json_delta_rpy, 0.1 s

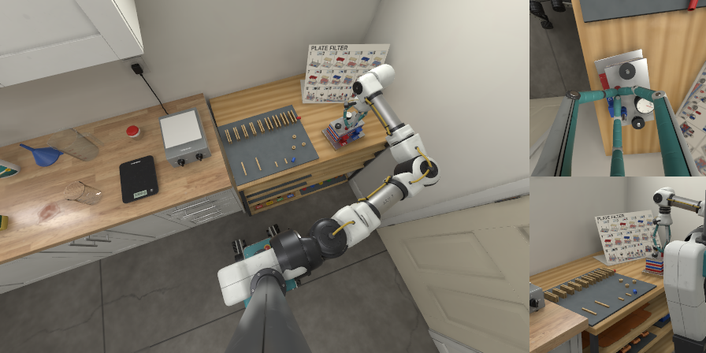R 475 -641 132, 0 0 -100, 79 -61 0, 3, tips 0 -7 197, 7 2 197, -9 4 198. Base. Camera 64 -28 980, 34 -13 -93, -36 -93 0

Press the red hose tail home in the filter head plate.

{"arm": {"position": {"x": 0.0, "y": -0.1, "z": 1.2}, "grip": 0.21}}
